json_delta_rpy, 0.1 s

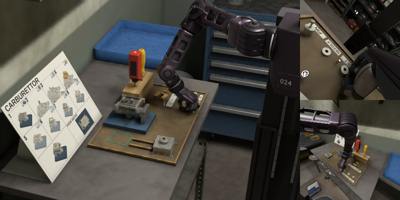R -59 -407 907, 1 0 -100, -25 97 0, 7, tips 15 24 91, 15 51 91, 6 36 58, -8 35 51, -18 33 47. Base. Camera 1548 127 2002, -78 -34 -53, -41 91 1

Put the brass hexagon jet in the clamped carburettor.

{"arm": {"position": {"x": 1.2, "y": 0.6, "z": 5.2}, "grip": 0.04}}
